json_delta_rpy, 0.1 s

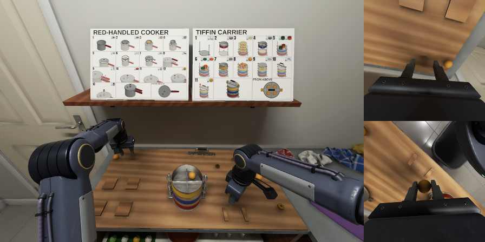R 347 -204 133, 1 -1 -100, -71 71 -1, 34. L 615 315 106, 21 2 -98, -11 99 0, 46. Base. Head 0 31. Camera 62 0 652, 86 0 -51, 0 -100 0

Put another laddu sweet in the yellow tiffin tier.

{"right": {"position": {"x": 3.8, "y": 21.2, "z": 12.3}, "grip": 0.28}, "left": {"position": {"x": 10.1, "y": 21.2, "z": -5.7}, "rotation": {"roll": -0.1, "pitch": 0.0, "yaw": 2.7}}}
